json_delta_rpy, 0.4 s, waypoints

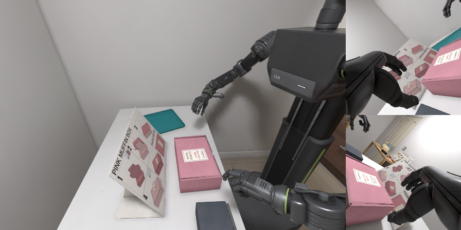R 406 -221 194, 43 35 -83, 64 53 56, 58, tips 12 4 105, 18 75 105, 3 75 105, -11 75 102, -23 76 91. L 479 226 203, 34 -47 -82, -47 67 -58, 53, tips 13 -7 105, 20 -72 105, 5 -72 105, -9 -34 55, -18 -33 50. Base. Camera 722 469 661, -19 -82 -54, -97 25 -4

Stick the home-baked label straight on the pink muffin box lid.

{"right": {"position": {"x": -13.5, "y": -46.9, "z": 9.1}, "rotation": {"roll": 0.6, "pitch": -0.7, "yaw": -4.4}, "thumb": {"thumb_x": 0.0, "thumb_y": -0.3, "thumb_z": 0.0}, "index": {"index_x": -0.2, "index_y": -0.4, "index_z": 0.0}, "middle": {"middle_x": 0.0, "middle_y": -0.1, "middle_z": 0.0}, "ring": {"ring_x": 0.0, "ring_y": 0.5, "ring_z": 0.1}}, "left": {"position": {"x": -0.1, "y": -0.1, "z": -0.1}, "thumb": {"thumb_x": 0.0, "thumb_y": 0.1, "thumb_z": 0.0}, "index": {"index_x": 0.0, "index_y": -0.1, "index_z": 0.0}, "middle": {"middle_x": 0.0, "middle_y": -0.1, "middle_z": 0.0}, "ring": {"ring_x": 0.0, "ring_y": 0.1, "ring_z": 0.0}, "little": {"little_x": 0.4, "little_y": 0.3, "little_z": -0.8}}}
